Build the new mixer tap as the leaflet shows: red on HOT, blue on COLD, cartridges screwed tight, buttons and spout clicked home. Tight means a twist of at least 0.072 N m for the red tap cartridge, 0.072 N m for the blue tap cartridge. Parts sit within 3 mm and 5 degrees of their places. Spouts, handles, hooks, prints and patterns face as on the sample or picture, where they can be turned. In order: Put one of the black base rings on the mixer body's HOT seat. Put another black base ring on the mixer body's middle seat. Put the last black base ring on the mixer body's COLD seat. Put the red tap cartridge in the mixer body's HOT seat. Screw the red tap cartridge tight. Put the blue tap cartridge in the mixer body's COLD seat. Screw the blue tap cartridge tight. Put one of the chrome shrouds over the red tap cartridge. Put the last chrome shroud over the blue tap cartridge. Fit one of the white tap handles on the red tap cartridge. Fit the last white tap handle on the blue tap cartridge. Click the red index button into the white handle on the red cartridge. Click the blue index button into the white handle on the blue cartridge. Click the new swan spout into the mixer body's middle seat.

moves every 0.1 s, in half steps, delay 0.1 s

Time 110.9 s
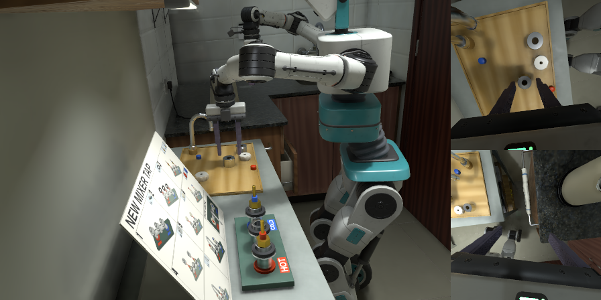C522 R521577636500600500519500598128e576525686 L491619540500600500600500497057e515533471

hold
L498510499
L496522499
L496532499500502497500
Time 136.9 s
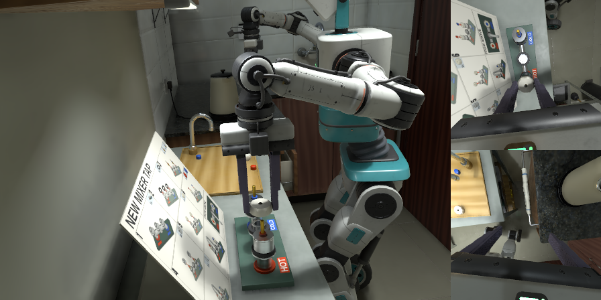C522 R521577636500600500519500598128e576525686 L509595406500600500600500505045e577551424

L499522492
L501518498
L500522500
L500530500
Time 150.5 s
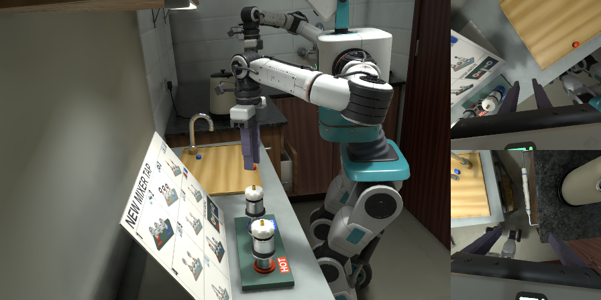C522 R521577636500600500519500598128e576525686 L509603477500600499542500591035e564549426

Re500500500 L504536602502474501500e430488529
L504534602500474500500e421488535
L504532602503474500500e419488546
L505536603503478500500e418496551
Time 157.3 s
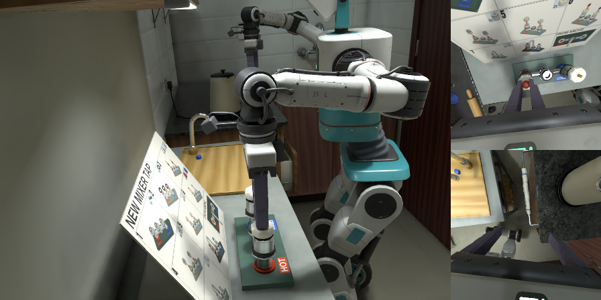C522 R522577636500600500519500598128e576525686 L509600404499600500496500600019e580547424

L500534500
hold
hold
L500522500
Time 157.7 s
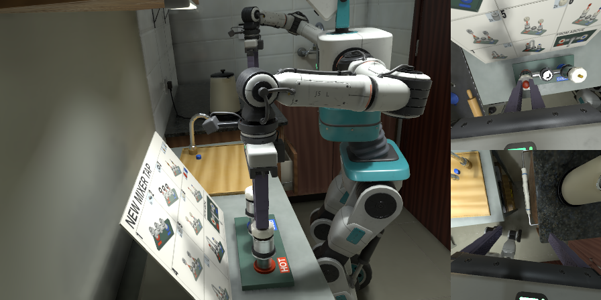C522 R522577637500600500519500598128e576525686 L509601404498600500496500600019e580547424

L500512500
L499504502501500498500
L499498502
L499496502
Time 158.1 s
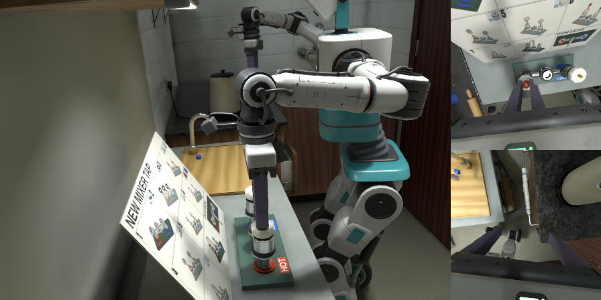C522 R521577636500600500519500598128e576525686 L509601404500600500496500600019e580547424

hold
hold
L500500500500500500500
hold
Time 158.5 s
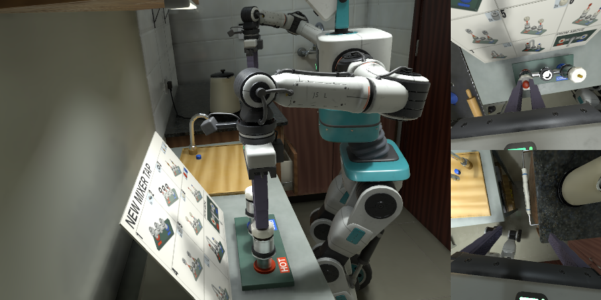C522 R521577636500600500519500598128e576525686 L509601404500600500496500600019e580547424

hold
hold
L500500500500500500515
hold
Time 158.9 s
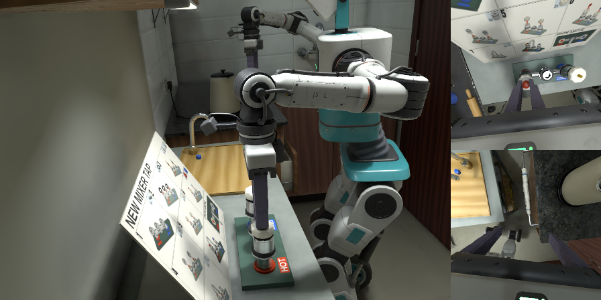C522 R521577636500600500519500598128e576525686 L509601404500600501496499600019e580547424

hold
hold
L499494502
L499480504499500502500
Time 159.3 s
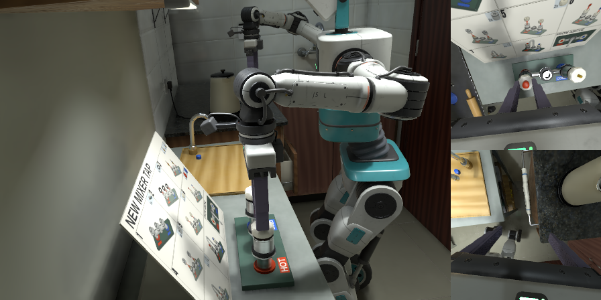C522 R521577636500600500519500598128e576525686 L509600404500600501496499600034e580547424

L494472516499496502500
L485476538500488500500
L473488561501482498500
L464500583501480498500
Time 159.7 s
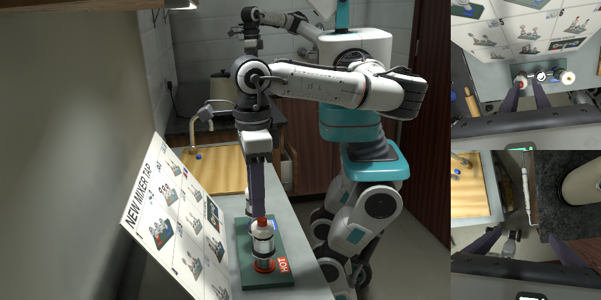C522 R522577636500600500519500598128e576525686 L506595410499600500490500600034e579547424

L459508595500482500500
L458514599500482500500
L459518598500482500500
L459518598501480498500
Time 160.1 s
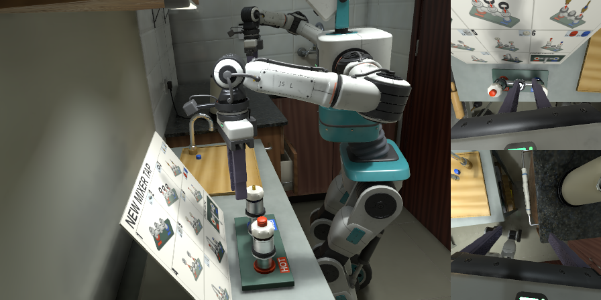C522 R521577636500600500519500598128e576525686 L498597428500600500478500597034e572548425

L459518598503480500500
L459518598502480501500
L461518599500478500500
L462518600500478500500
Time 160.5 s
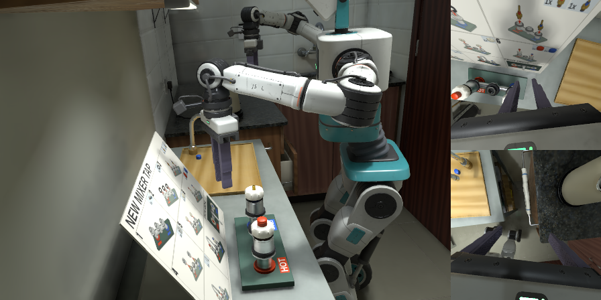C522 R521577636500600500519500598128e576525686 L488601452500600499461500592034e560550428

L464518599502478501500
L467518598502480501500e437508532
L468518600503480500500e437508538
L467516601503478500500e433508545
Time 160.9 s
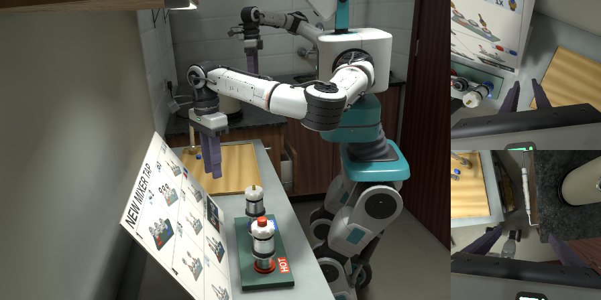C522 R521577636500600500519500598128e576525686 L481605474500600499447500585034e545553434

L470518601500478500500
L472518601500478500500
L474518602502480501500
L477518602502480501500
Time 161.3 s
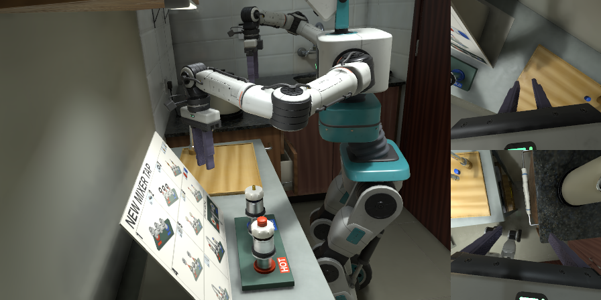C522 R521577636500600500519500598128e576525686 L474609497501600500433501575034e530555446

L477518602502478501500
L478518603500478500500
L478518603500480500500e455502575
L480516605502480501500
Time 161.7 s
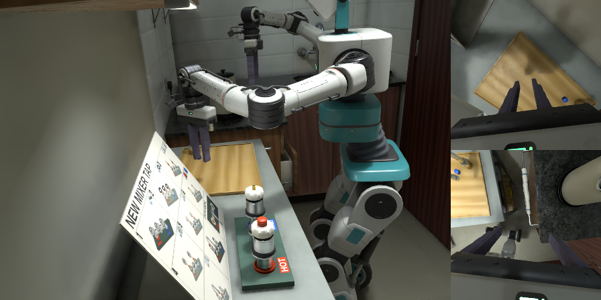C522 R521577636500600500519500598128e576525686 L469613520501600500422501563034e518558461

L481516603500480503500
L481518603500484503500
L480520602502486501500
L481520598502484501500
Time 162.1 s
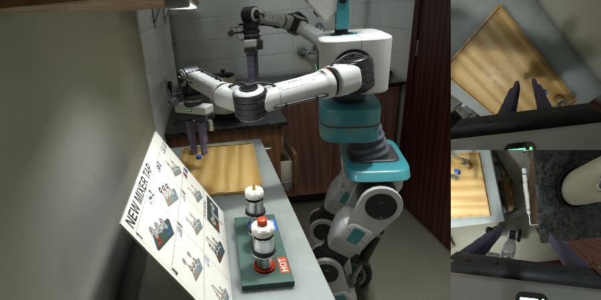C522 R521577636500600500519500598128e576526686 L465617543500600500414500552034e510559481

L484520585502484501500
L490518560502484501500
L492516536502486501500
L495514514
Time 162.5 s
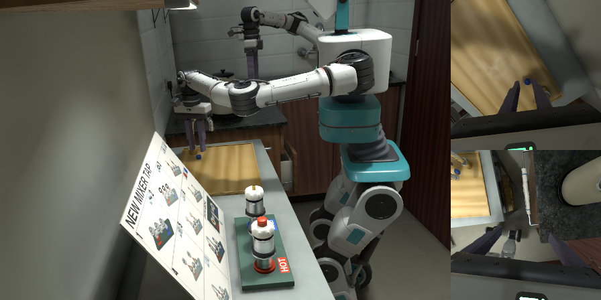C522 R521577636500600500519500598128e576526686 L462621559500600500409500540034e507561499

L499510504
L500504500500500500500
hold
hold
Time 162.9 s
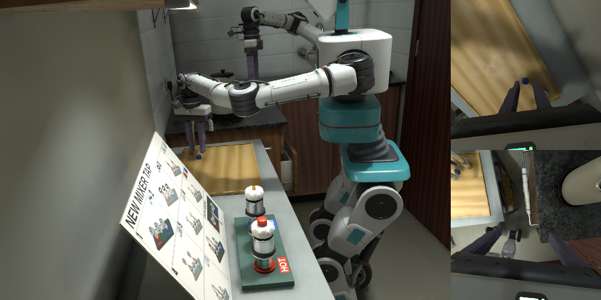C522 R521577636500600500519500598128e576526686 L462623560500600500408500539034e507562501

L500514500
L500526497
L500528497
L498520499e503504497
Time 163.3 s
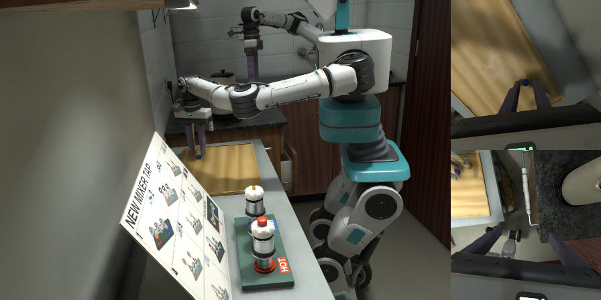C522 R521577636500600500519500598128e576526686 L462627560500600500408500539034e507563501

L500512500e501500498
Le500498500
hold
L500500500500500500476
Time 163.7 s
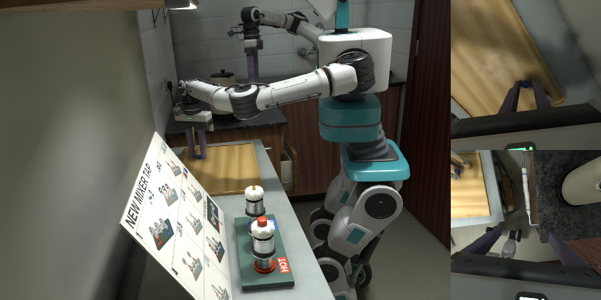C522 R521577636500600500519500598128e576525686 L462629560500600500408500539034e508564501

hold
hold
hold
hold
